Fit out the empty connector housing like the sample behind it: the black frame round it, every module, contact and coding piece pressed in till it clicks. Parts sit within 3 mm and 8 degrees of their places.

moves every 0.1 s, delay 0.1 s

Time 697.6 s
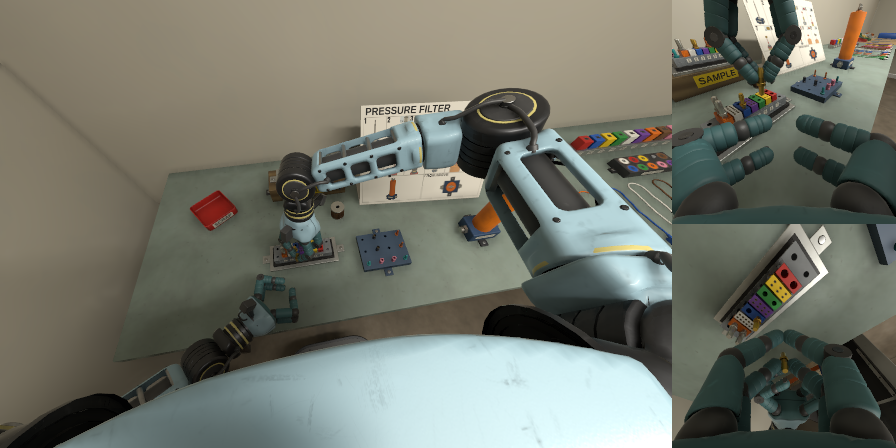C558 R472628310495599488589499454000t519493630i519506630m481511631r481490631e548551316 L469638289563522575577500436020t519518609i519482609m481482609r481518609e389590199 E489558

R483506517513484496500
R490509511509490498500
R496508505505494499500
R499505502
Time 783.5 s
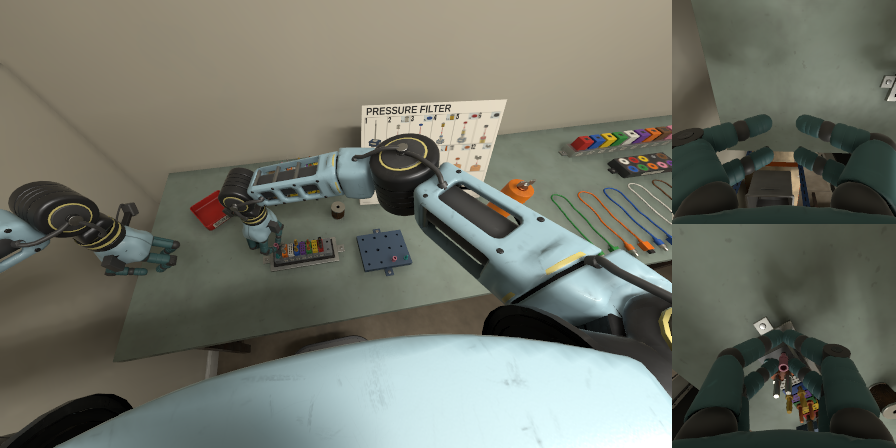C558 R450641319500600500532500595000t519493630i519506630m481511631r481488631e522562307 L395623296500600500598500520020t519518609i519482609m481482609r481518609e370552225 E489558

R501500499
R501499499t500499500i500500499m500497499r500503499
Rt500495501i500506501m500502500r500499500
Rt500492501i500510501m500505500r500496500
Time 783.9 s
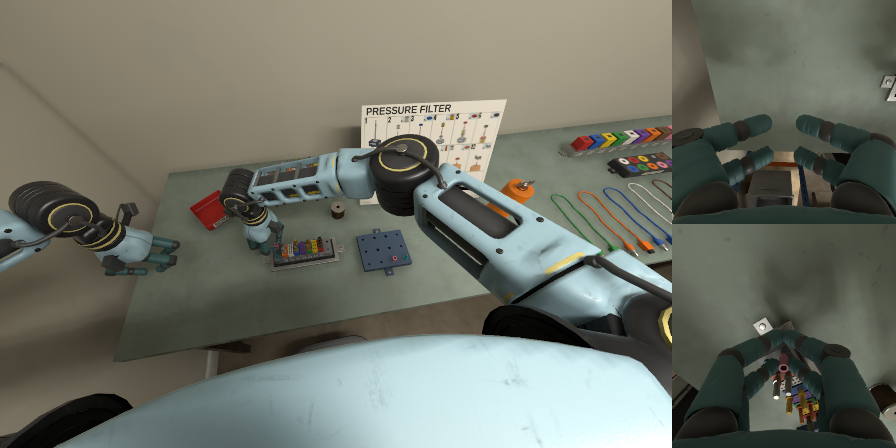C558 R450641319500600500532500595000t519492630i519506630m481511631r481488631e522562307 L395623296500600500598500520020t519518609i519482609m481482609r481518609e370552225 E489558

Rt500493501m500505500
hold
Rt500498500
hold
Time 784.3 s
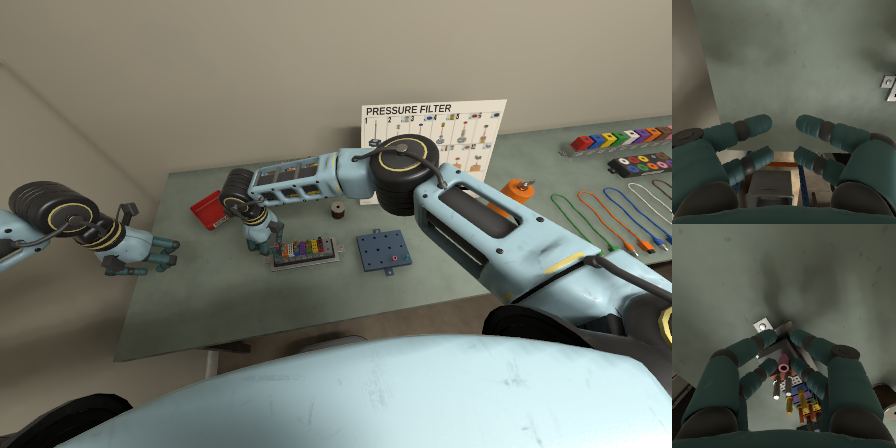C558 R450641319500600500532500595016t519484631i519516631m481517631r481484631e522562307 L395623296500600500598500520020t519518609i519482609m481482609r481518609e370552225 E489558

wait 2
R501485499t500503499i500496499m500497499r500502499
R504471499t500506498i500491497m500492498r500508498
R516460499500504500500t500502500i500497499m500497500r500502500
R532458499500510500500t500504499i500493498m500493498r500507498
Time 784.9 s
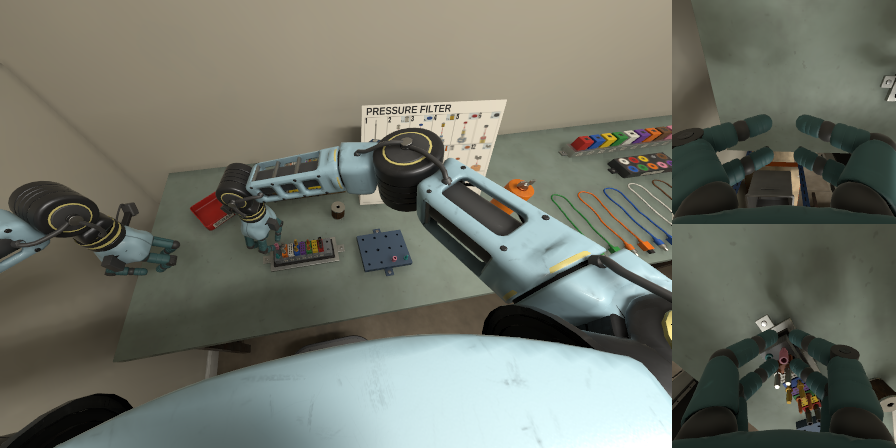C558 R450636319500600500532500595008t519487630i519511630m481513630r481487630e523560308 L395623296500600500598500520020t519518609i519482609m481482609r481518609e370552225 E489558

R551469500500518500500t500498501i500504501m500502501r500498501
R566482500500525500500
R575492500499531499500
R577497499499535499500i500502501r500498501
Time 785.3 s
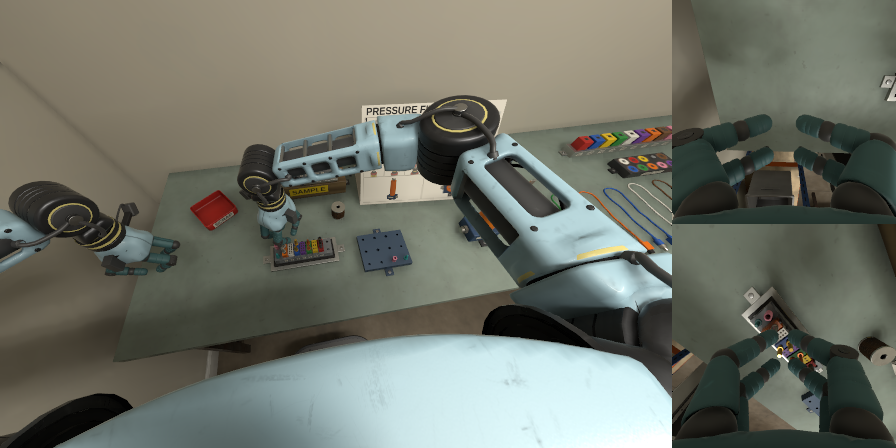C558 R468626320499600501554500584011t519486631i519513630m481513631r481487630e543552315 L395623296500600500598500520020t519518609i519482609m481482609r481518609e370552225 E489558

R576499499499538499500
R575500499499539499500
R575500498499540499500e569491490
R575501497499541499500
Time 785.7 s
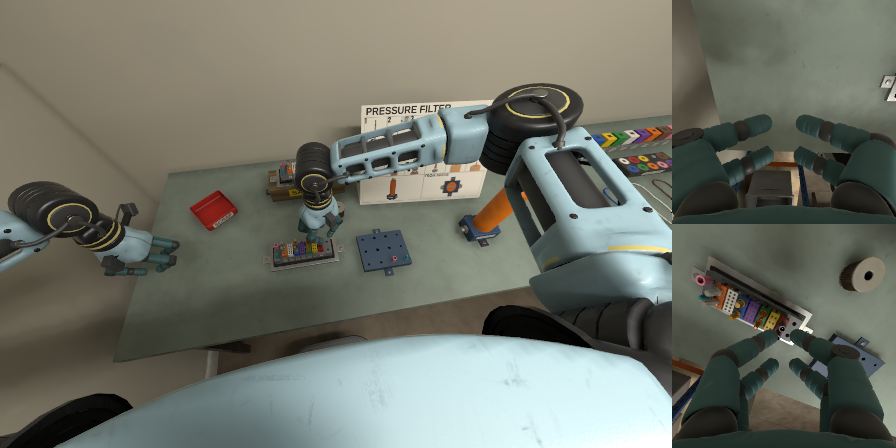C558 R489626320499600501581500559012t519486631i519514631m481514631r481486631e560550316 L395623296500600500598500520020t519518609i519482609m481482609r481518609e369552225 E489558

R575500497499541499500
R576500496499541499500
R577501496500540499500
R578502495500538499500
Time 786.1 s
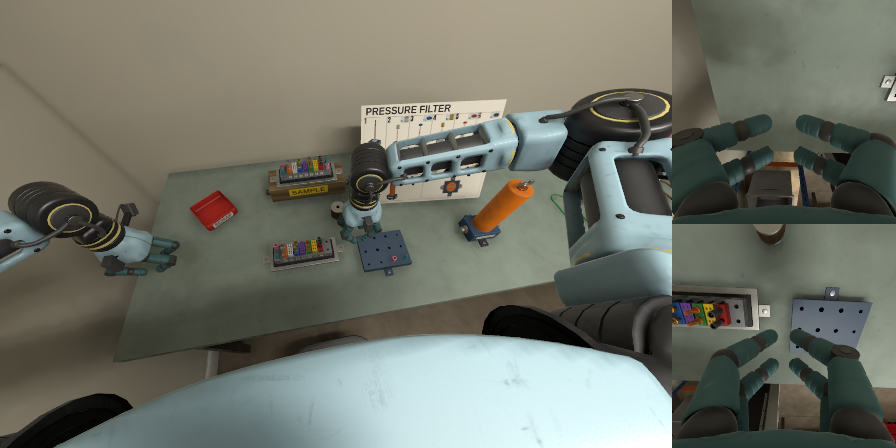C558 R516626320499600500599501513012t519486631i519514631m481514631r481486631e588548307 L395623296500600500598500520020t519518609i519482609m481482609r481518609e369552225 E489558

R579508494499535499500
R577515493499532499500
R566526494499525499500
R551534495500518499500
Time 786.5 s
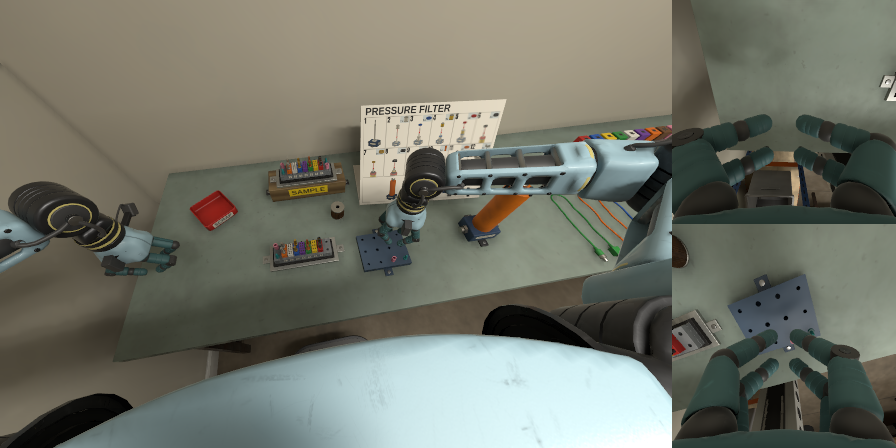C558 R539630319499600500597501477012t519486631i519514631m481514631r481486631e607551291 L394623296500600500598500520020t519518609i519482609m481482609r481518609e369552225 E489558

R532535496500510499500
R517530497500505499500e503505496
R508519498
R503509499
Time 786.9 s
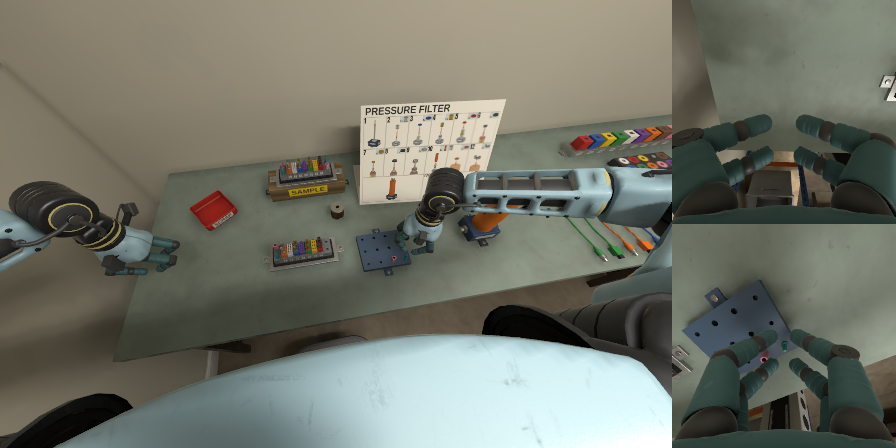C558 R547640318500600499595500469012t519486631i519514631m481514631r481486631e610553287 L394623296500600500598500520020t519518609i519482609m481482609r481518609e369552226 E489558

hold
hold
hold
hold
R500506499
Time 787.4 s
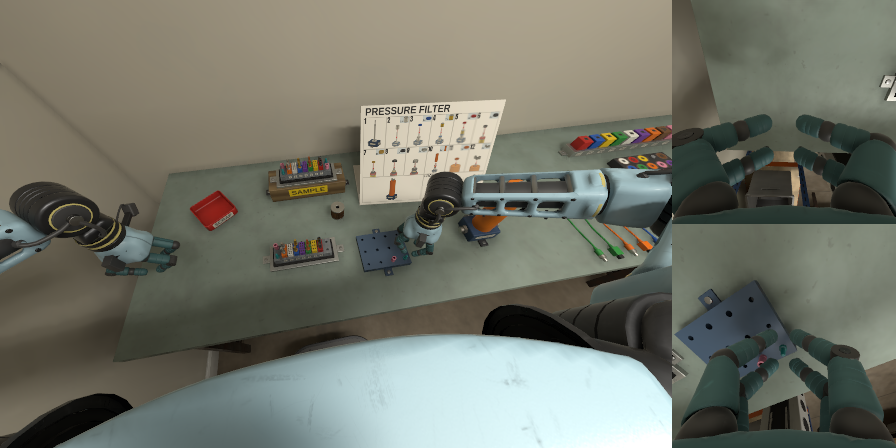C558 R547641318500600500595500468012t519486631i519514631m481514631r481486631e610553287 L394623296500600500598500520020t519518609i519482609m481482609r481518609e369552226 E489558

R500512499
R500516499
R500515499
R500513499
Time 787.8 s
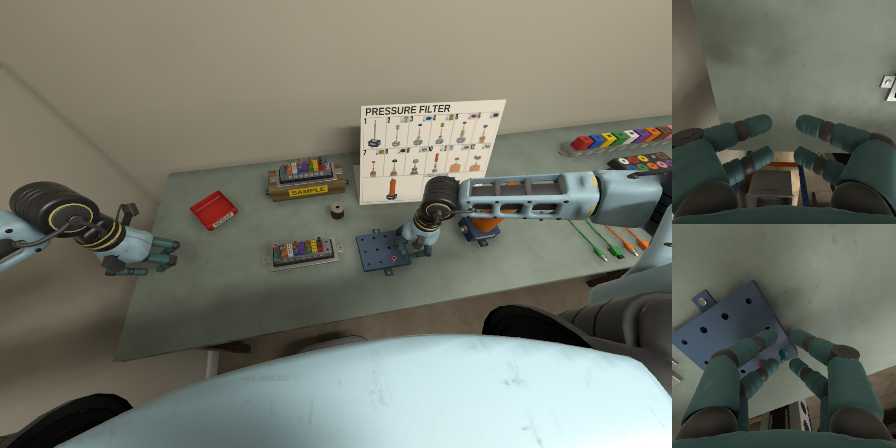C558 R547645318500600500595500468012t519486631i519514631m481514631r481486631e609554288 L395623296500600500598500520020t519518609i519482609m481482609r481518609e369552225 E489558

R500509499
R500506499
R500504499t500505500i500495500m500496500r500505500
hold
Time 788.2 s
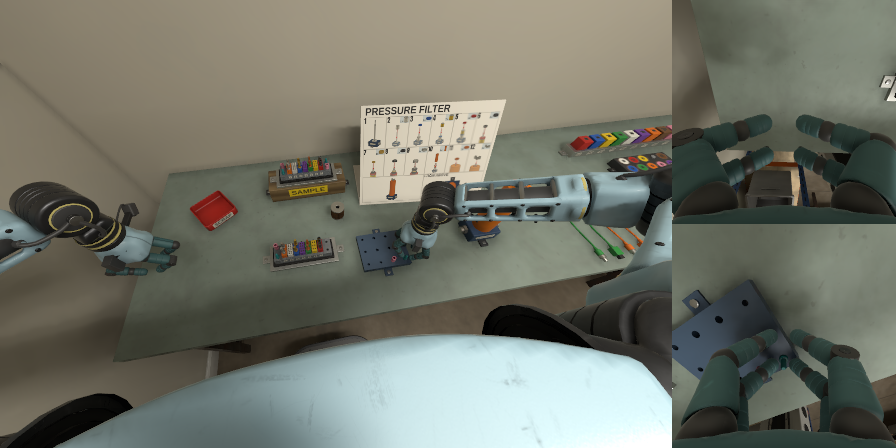C558 R547648318500600500595500468010t519487631i519513631m481513631r481487631e608555290 L395623296500600500598500520020t519518609i519482609m481482609r481518609e369552225 E489558

Rt500505500i500495500m500496500r500505500
Rt500505500i500495500m500496500r500505500
Rt500505500i500495500m500501500r500500499
Rt500501499i500498499m500498499r500503499
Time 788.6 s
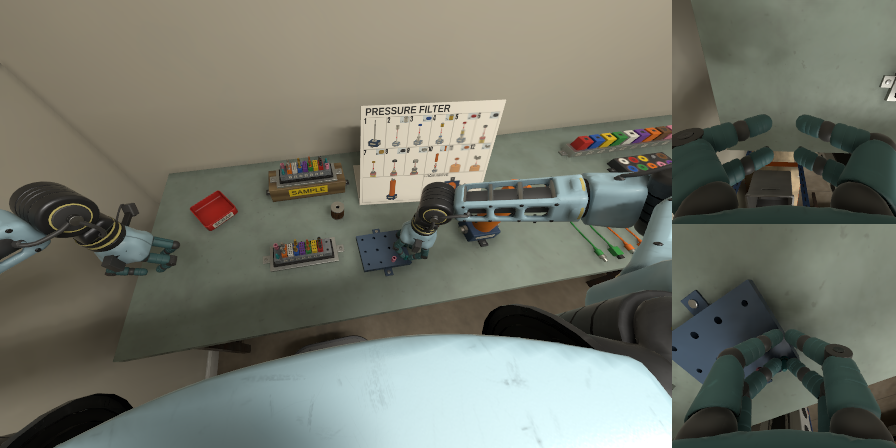C558 R547648318500600500595500468000t519493631i519507631m481511631r481490632e608555290 L395623296500600500598500520020t519518609i519482609m481482609r481518609e369552225 E489558

Rt500503498i500494497m500493497r500508497
Rt500502498i500495497r500507497
R501499499t500505497i500491495m500489495r500511495
R501496499t500501499i500498498m500495498r500505498
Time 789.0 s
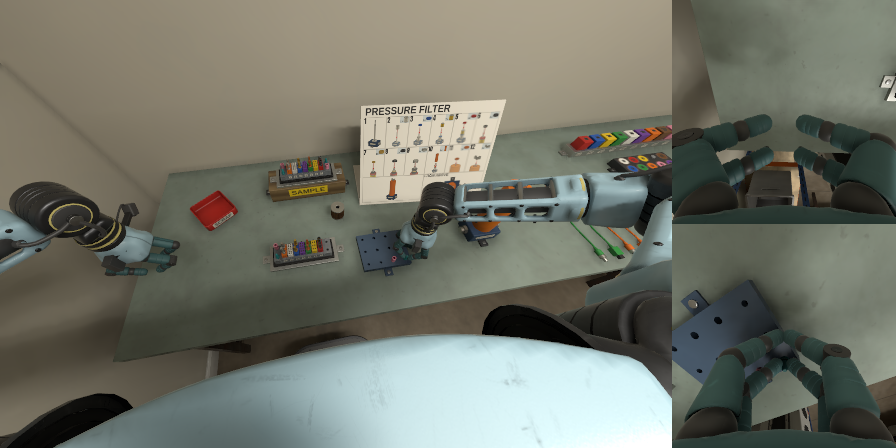C558 R547648318500600500595500468000t519493630i519506630m481510631r481491631e608555290 L395623296500600500598500520020t519518609i519482609m481482609r481518609e369552225 E489558

R501492499i500498499
R500488499t500501500
R499484499
R495478498500502500500
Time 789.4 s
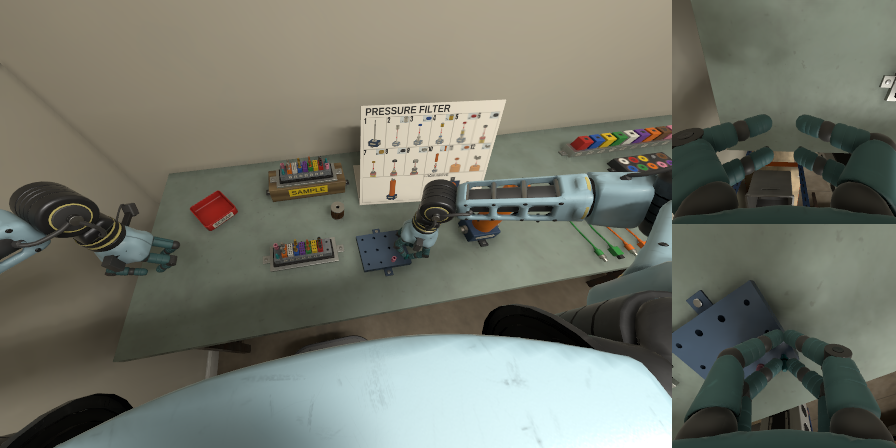C558 R547646318500600500595500468000t519493630i519507630m481510631r481491631e608555289 L395623296500600500598500520020t519518609i519482609m481482609r481518609e369552225 E489558

R489475498500504500500
R472478497500511500500
R456486495500518500500e475495531
R445493493500525500500
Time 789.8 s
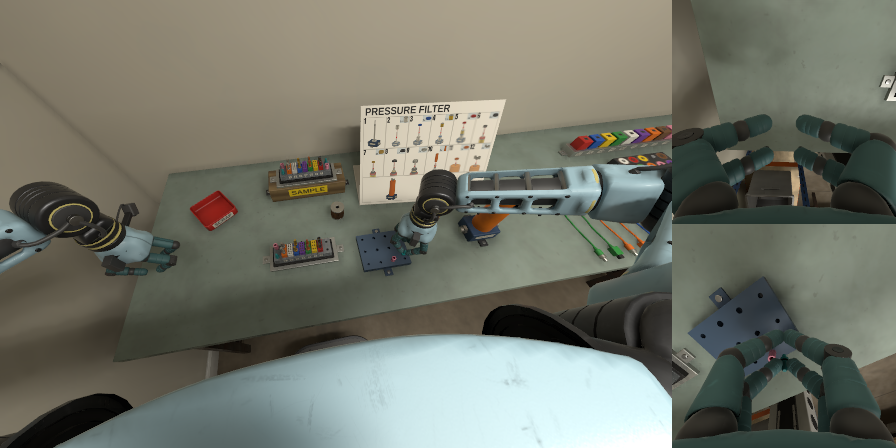C558 R540638318500600500591500459000t519493630i519507630m481510631r481491631e606553292 L394623296500600500598500520020t519518609i519482609m481482609r481518609e369552226 E489558

R442497492500530500500
R442499491500533500500
R443499490500534500500
R442499490500534500500
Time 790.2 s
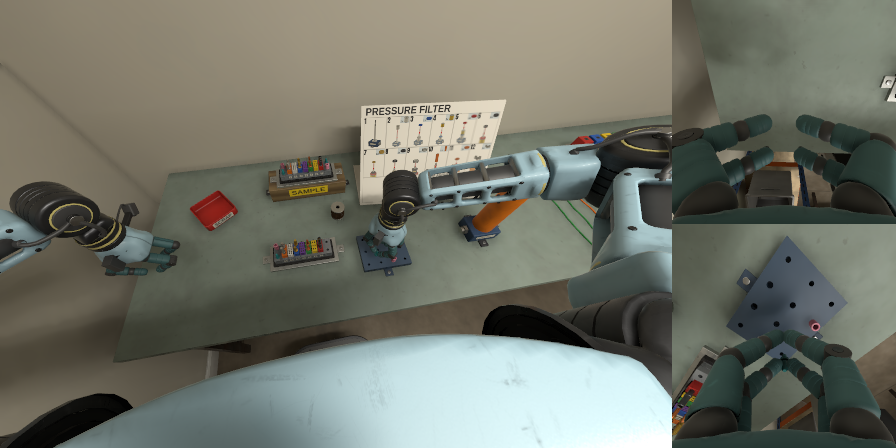C558 R522638315501600500572499431000t519493630i519507630m481510631r481491631e592555304 L395623296500600500598500520020t519518609i519482609m481482609r481518609e369552225 E489558

R442499490500533501500
R445500491501529501500e450509522
R450500491501523501500
R461500493500516501500
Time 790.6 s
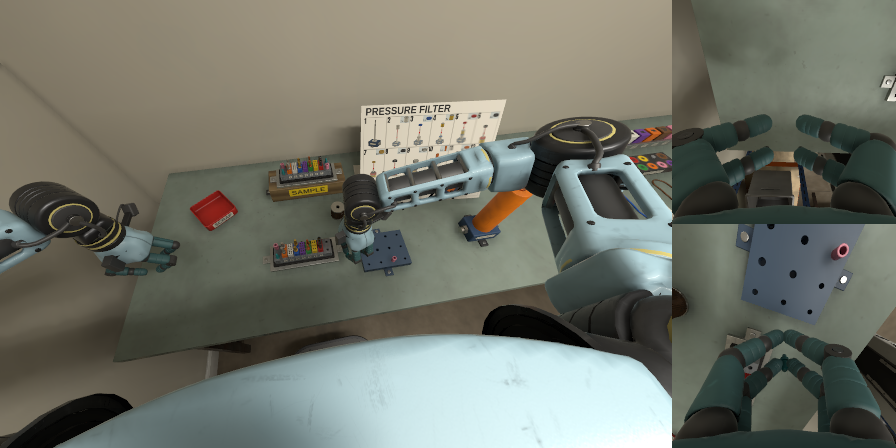C558 R504638312501600500546500411000t519493630i519507630m481510631r481491631e576557312 L395623296500600500598500520020t519518609i519482609m481482609r481518609e369552225 E489558

R471499495500511501500
R483499497
hold
hold
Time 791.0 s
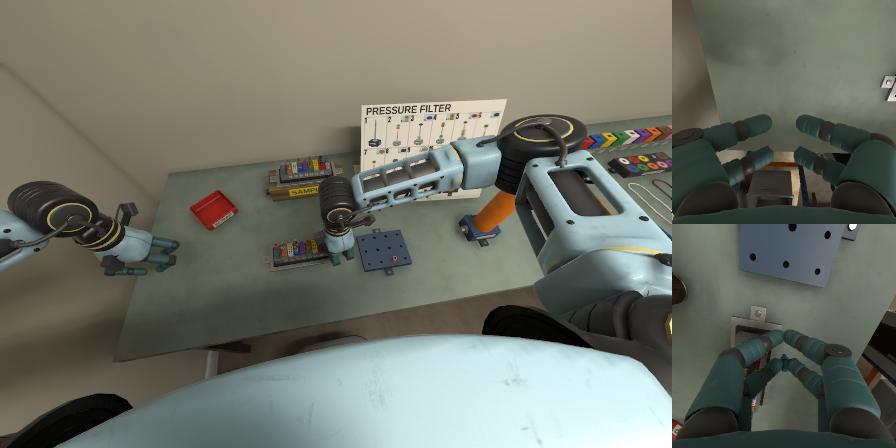C558 R496637311500600500537500407000t519493630i519507630m481510631r481491631e569559314 L395623296500600500598500520020t519518609i519482609m481482609r481518609e369552225 E489558

hold
hold
R500500506
R499500514
R497500524
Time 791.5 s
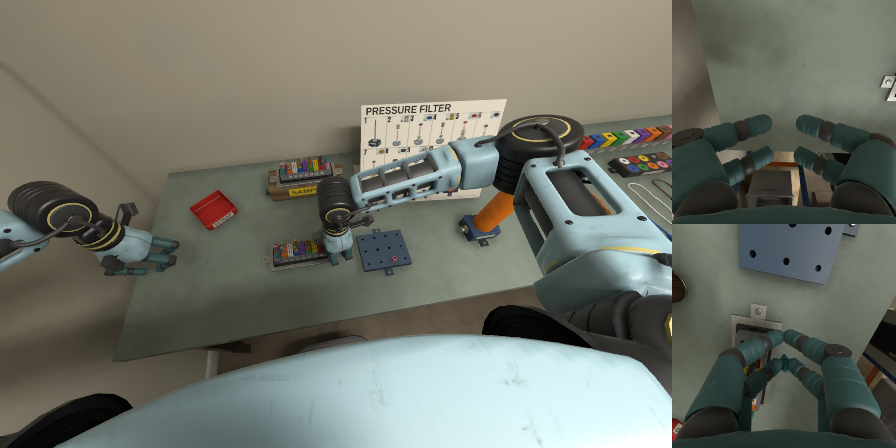C558 R496637311500600500537500407000t519493630i519507630m481510631r481491631e569559314 L395623296500600500598500520020t519518609i519482609m481482609r481518609e369552225 E489558

R496499531
R496500532
R497501529
R498504521
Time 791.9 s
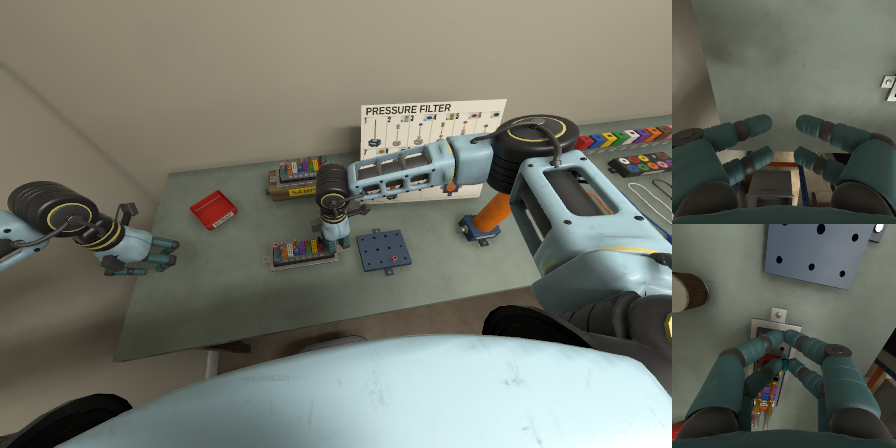C558 R494637321500600499537499407000t519493630i519507630m481510631r481491631e566559315 L395623296500600500598500520020t519518609i519482609m481482609r481518609e369552225 E489558

R499506512
R500507505
R501506501
R501504500
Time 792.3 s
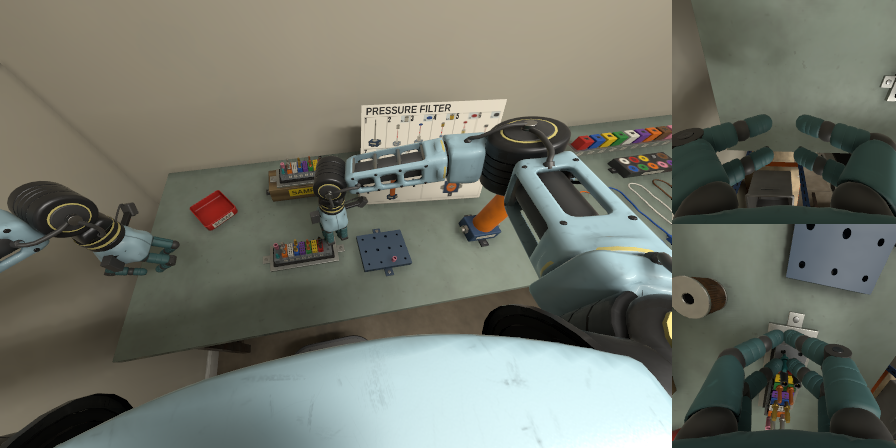C558 R493639326500600500537499407000t519493630i519507630m481510631r481491631e565560315 L395623296500600500598500520020t519518609i519482609m481482609r481518609e369552225 E489558

hold
hold
hold
hold
R502501499
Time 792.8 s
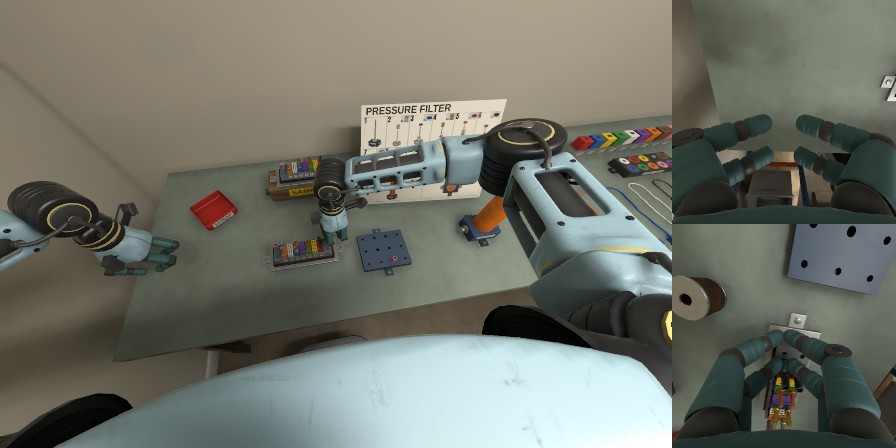C558 R493640326500600500537500407000t519493630i519507630m481510631r481491631e565560315 L395623296500600500598500520020t519518609i519482609m481482609r481518609e369552225 E489558

hold
R501502499
R501502499
R501503499
R501504499
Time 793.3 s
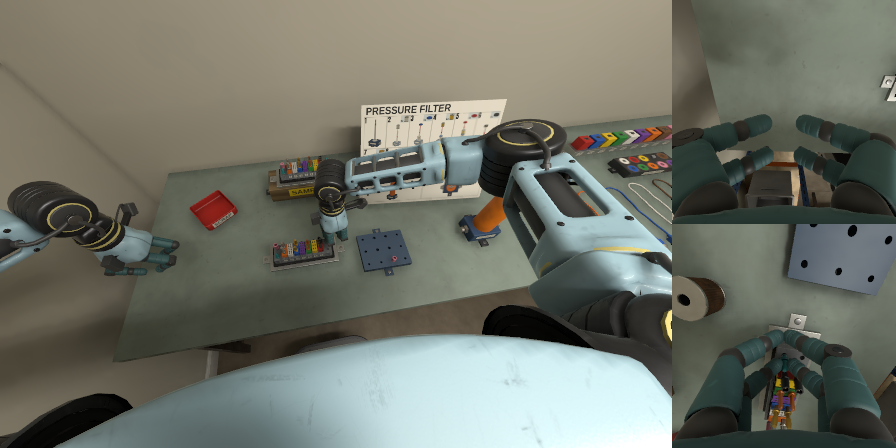C558 R493641326500600500537500407000t519493630i519507630m481510631r481491631e565561315 L395623296500600500598500520020t519518609i519482609m481482609r481518609e369552225 E489558

R501506499
hold
R502504500
hold
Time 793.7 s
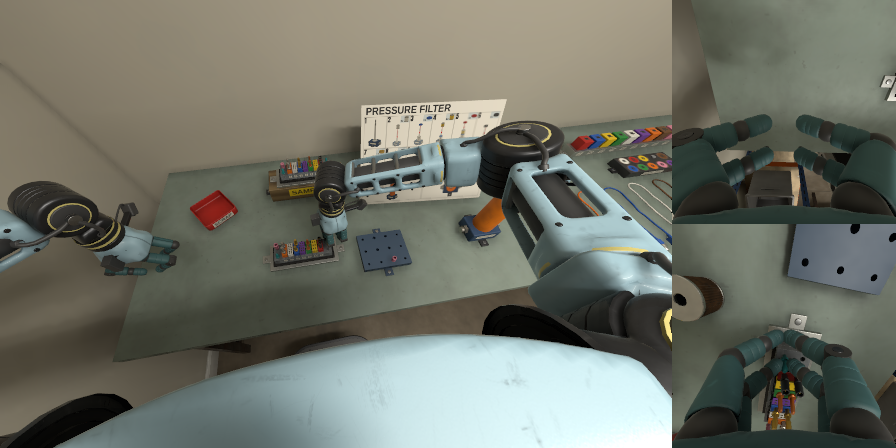C558 R493642326500600500537500407000t519493630i519507630m481510631r481491631e565561315 L395623296500600500598500520020t519518609i519482609m481482609r481518609e369552225 E489558

hold
hold
hold
R502504499
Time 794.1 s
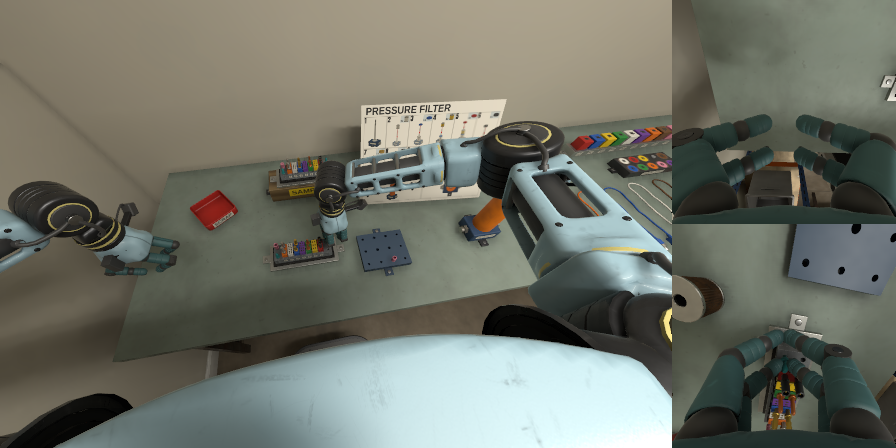C558 R493642326500600500537500407000t519493630i519507630m481510630r481491631e565561315 L395623296500600500598500520020t519518609i519482609m481482609r481518609e369552226 E489558

R502506499
R502508499
R501509499
R502510499
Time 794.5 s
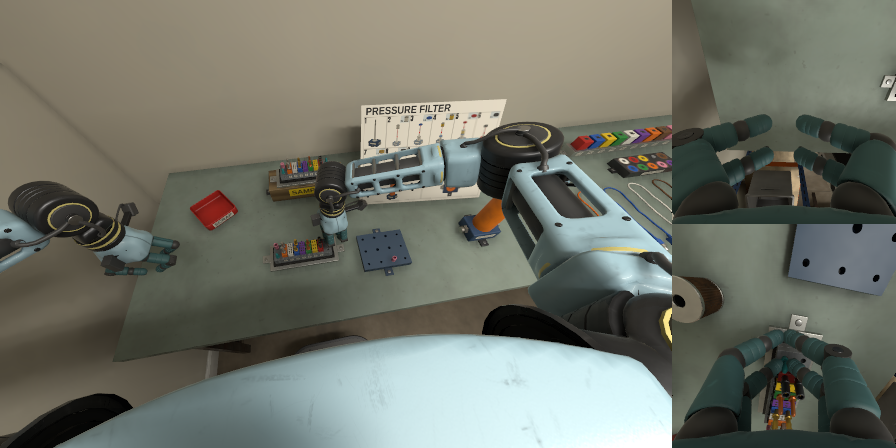C558 R493643326499600500537500407000t519493630i519507630m481510630r481491630e565562315 L395623296500600500598500520020t519518609i519482609m481482609r481518609e369552226 E489558

R502510499
R502510499
hold
hold
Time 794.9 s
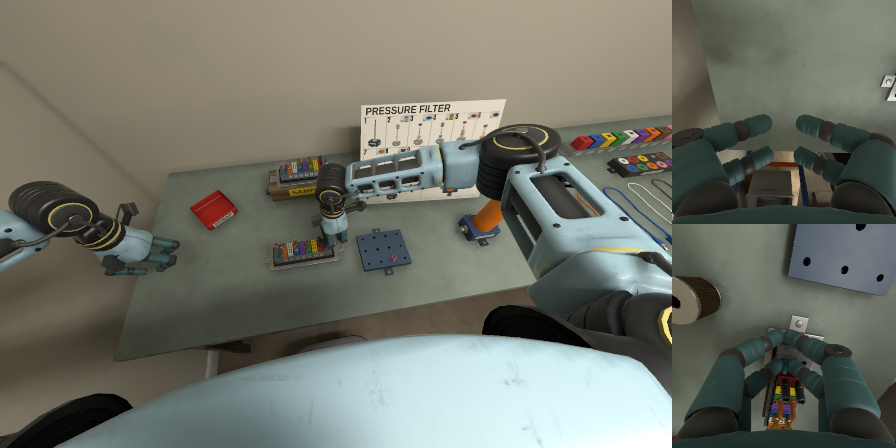C558 R493644327499600500537500407000t519493630i519507630m481510630r481492630e565563315 L395623296500600500598500520020t519518609i519482609m481482609r481518609e369552226 E489558

hold
R502501499
R502498499r500504499
R501497499t500499500i500500499m500498500r500502500
Rt500495500i500505500m500502500r500497500
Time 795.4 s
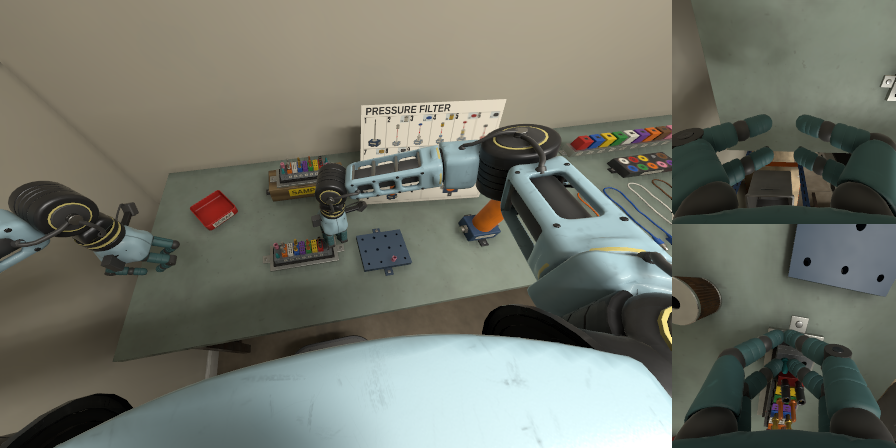C558 R493644326499600500537500407000t519493630i519507630m481510630r481491630e565562315 L395623296500600500598500520020t519518609i519482609m481482609r481518609e369552226 E489558

Rt500493501i500508501m500504501r500494501
Rt500493500m500504500r500494500
Rt500496500i500505501
Rt500498500r500498500
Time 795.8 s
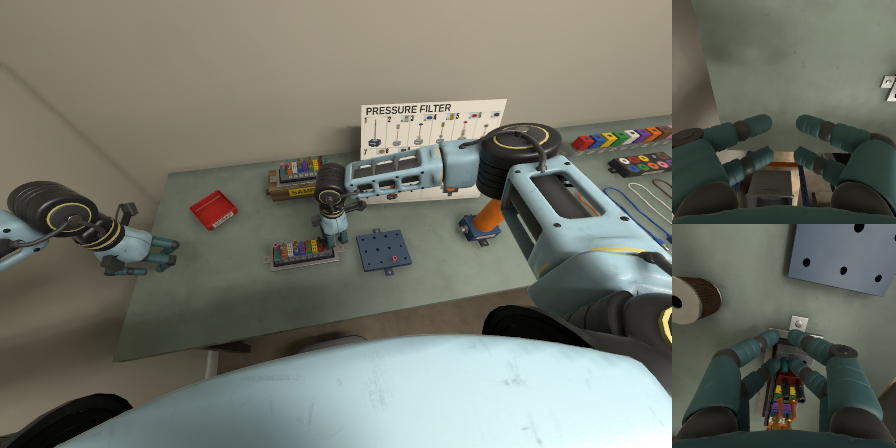C558 R493643326500600500537500407011t519486631i519513631m481514631r481486631e565562314 L395622296500600500598500520020t519518609i519482609m481482609r481518609e369552225 E489558

hold
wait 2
R502487499t500498500i500502500m500502500r500498500
R505476498500501500500
R521474493500507500500i500502500e521482498
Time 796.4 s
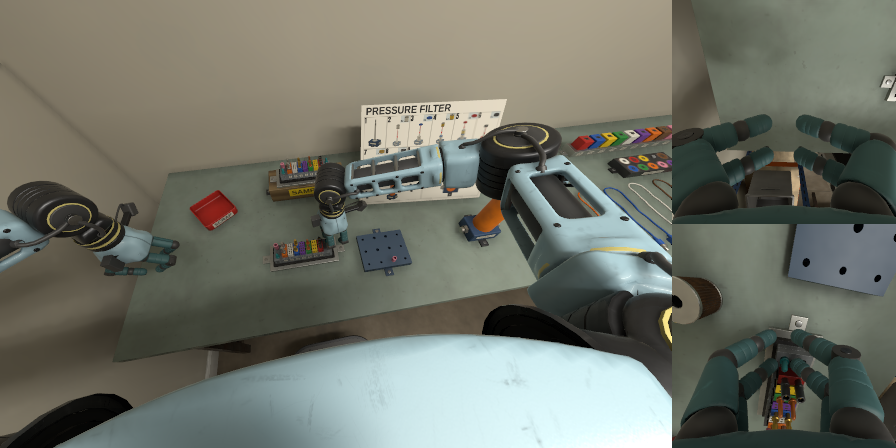C558 R493642326500600500537500407016t519484631i519516631m481516631r481484631e566561314 L395622296500600500598500520020t519518609i519482609m481482609r481518609e369552225 E489558

R540480487500514500500e539483492
R555489481500523500500e552488485
R563495478500529500500
R564498477500532500500
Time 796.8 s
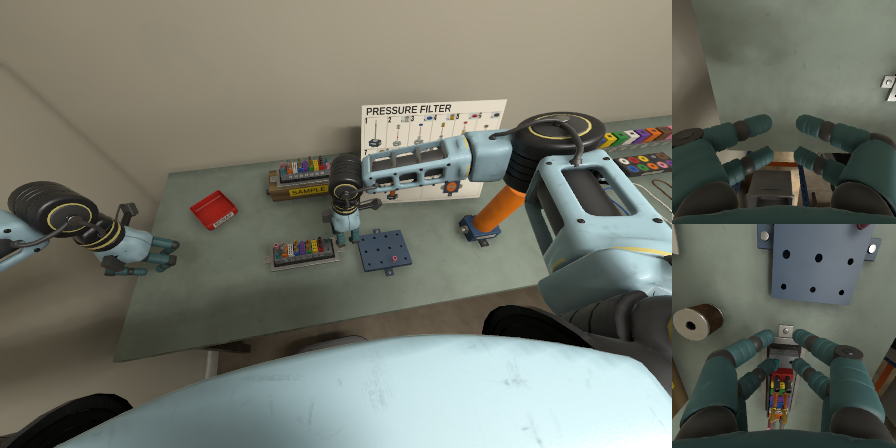C558 R503636323500600500525500403018t519483631i519517631m481517631r481483631e576557312 L395623296500600500598500520020t519518609i519482609m481482609r481518609e370552225 E489558

R563499477499534499500
R562500476499534499500
R561501477499533499500
R557504479500528500500
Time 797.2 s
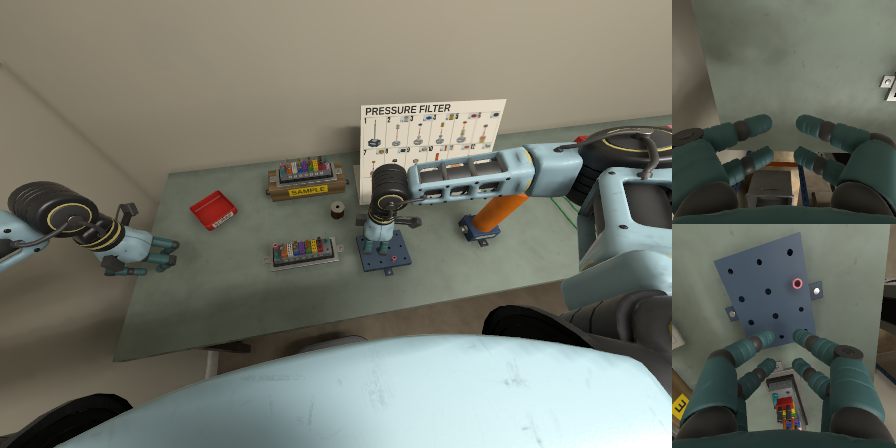C558 R522635316500600500489500401018t519483631i519517631m481517631r481483631e594556303 L395623296500600500598500520020t519518609i519482609m481482609r481518609e369552225 E489558

R550509482500522500500
R536514487500514499500
R522516492499508499500
R510513496
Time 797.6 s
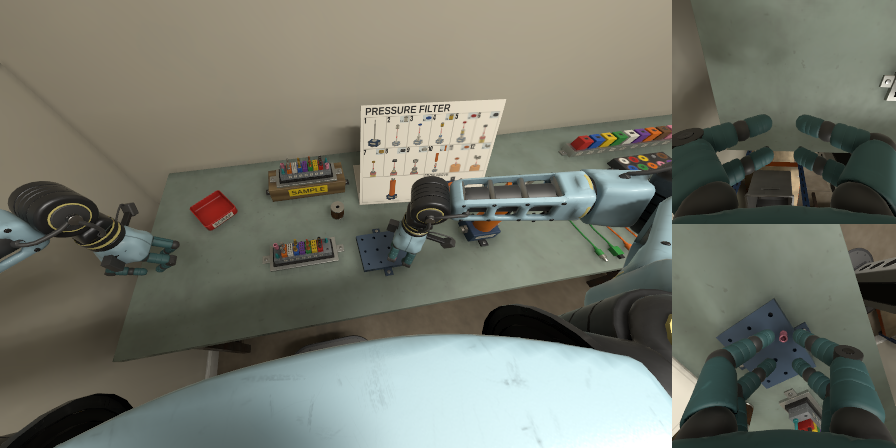C558 R539637311499600501463500407018t519483631i519517631m481517631r481483631e608556289 L394622296500600500598500520020t519518609i519482609m481482609r481518609e369552226 E489558

hold
hold
hold
hold
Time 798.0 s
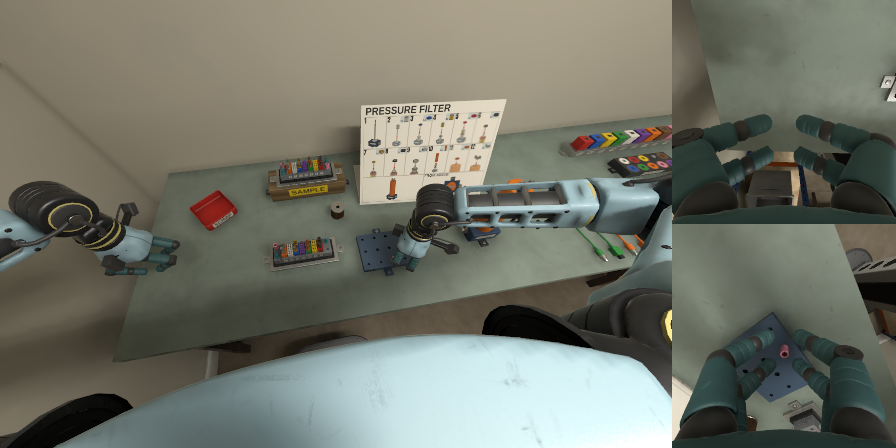C558 R541641310500600500460500408018t519483631i519517631m481517631r481483631e609557288 L395623296500600500598500520020t519518609i519482609m481482609r481518609e369552225 E489558

R501505499
R500511499
R500515499
R500515499
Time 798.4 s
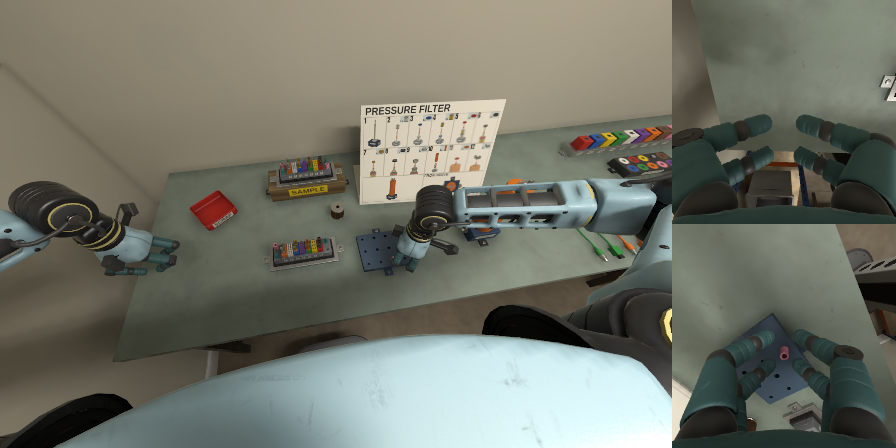C558 R541643310500600500460500408018t519483631i519517631m481517631r481483631e608558289 L395623296500600500598500520020t519518609i519482609m481482609r481518609e369552226 E489558

R501513499
R501510499
hold
R500504499t500504500i500495500m500496500r500505500
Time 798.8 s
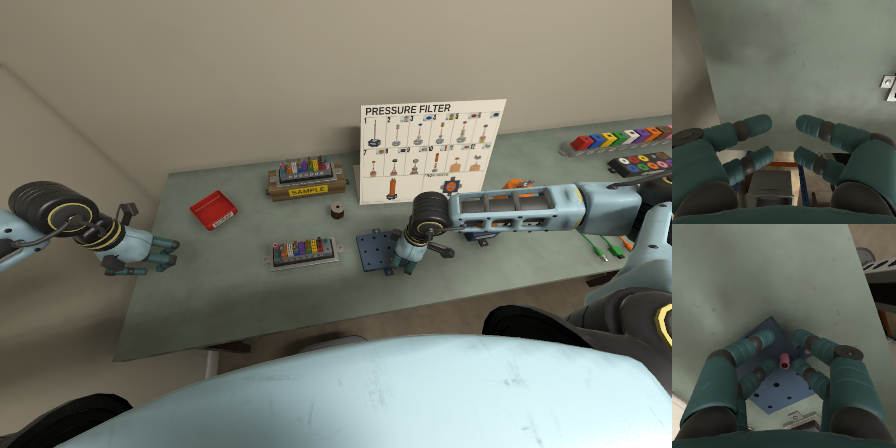C558 R541647310500600500460500408018t519483631i519517631m481517631r481483631e607559289 L395623296500600500598500520020t519518609i519482609m481482609r481518609e369552225 E489558

hold
Rt500504500i500495500m500496500r500505500
Rt500504500i500495500m500496500r500505500
Rt500504500i500495500m500495500r500505500
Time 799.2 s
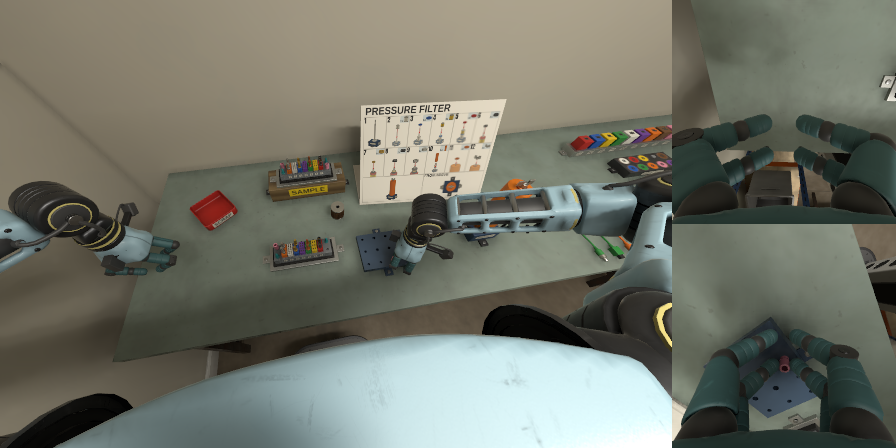C558 R541648310500600500460500408009t519487631i519512631m481514631r481487631e607559290 L395623296500600500598500520020t519518609i519482609m481482609r481518609e369552225 E489558

Rt500504500i500495500m500501500r500500499
Rt500505500i500495500m500501500r500499500
Rt500505500i500495500
Rt500505500
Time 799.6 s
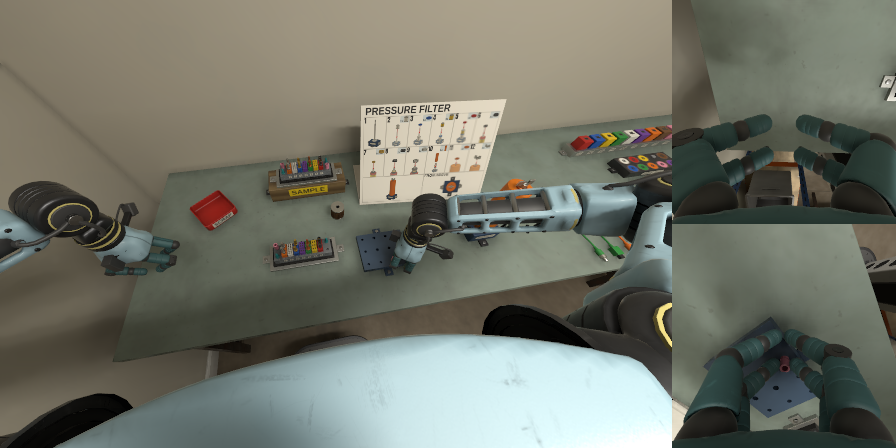C558 R541648310500600500460500408000t519492631i519507631m481514631r481487631e607559290 L395623296500600500598500520020t519518609i519482609m481482609r481518609e369552225 E489558

Rt500502499i500495498m500494498r500506498
Rt500503498i500493497m500492498r500508498
Rt500503498m500492498
R501499499r500507498
